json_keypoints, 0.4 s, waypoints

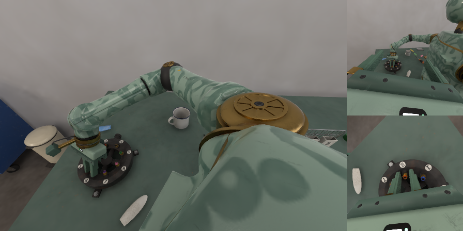R 458 -110 62, -1 38 -92, 100 0 -2, 22. L 314 241 408, 10 -99 -7, -99 -10 -12, 110. Base. Head -61 44. Camera 105 -72 529, 35 -63 -69, -87 -48 0
{"right": {"points": [459.8, -155.8, 172.8, 437.1, -109.9, 62.2, 479.1, -110.0, 61.5]}, "left": {"points": [301.1, 359.7, 416.4, 249.3, 234.4, 400.6, 377.8, 246.9, 415.7]}, "base": [0.0, 0.0, 0.000], "head": [-1.065, 0.768]}

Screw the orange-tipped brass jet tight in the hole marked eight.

{"right": {"points": [460.4, -155.7, 172.3, 439.0, -117.7, 58.5, 477.9, -102.8, 63.9]}, "left": {"points": [301.5, 359.9, 416.1, 249.7, 234.6, 400.4, 378.2, 247.1, 415.5]}}
